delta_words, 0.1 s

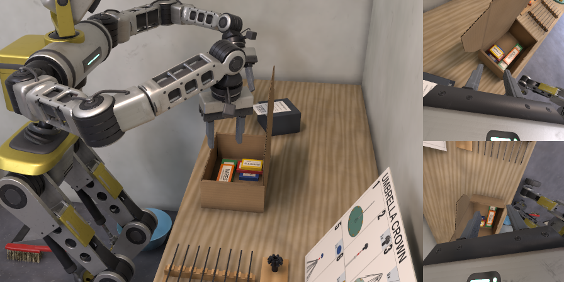R 25 601 1074, -1 99 12, -96 2 -27, 56. L 89 653 1483, 18 73 -66, -92 -12 -38, 45. Base. Camera 858, 0 49 87, 100 1 0

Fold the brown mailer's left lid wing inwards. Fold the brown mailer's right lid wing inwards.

R right 34 up 3 away 3 cw 9 close 6 L right 24 up 10 away 16 tipnear 3 cw 8 tipright 2 B500500500
